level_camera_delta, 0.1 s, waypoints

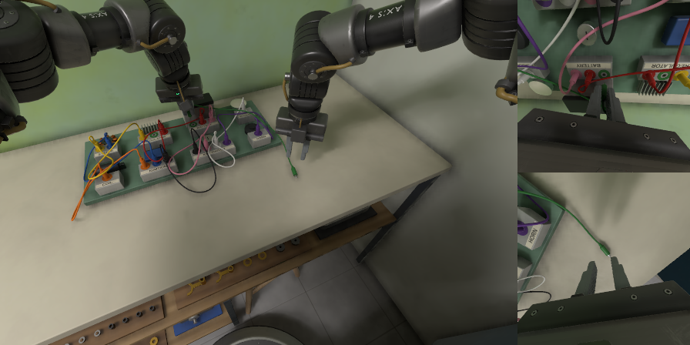R 98 453 444, 0 100 0, 96 0 -26, 27. L -208 433 601, -5 94 34, -99 0 -16, 11. Base. Camera 534, 0 77 64, 100 0 0

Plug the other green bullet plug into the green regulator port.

R503511494500481500500 L504511497500500500489 B500500500
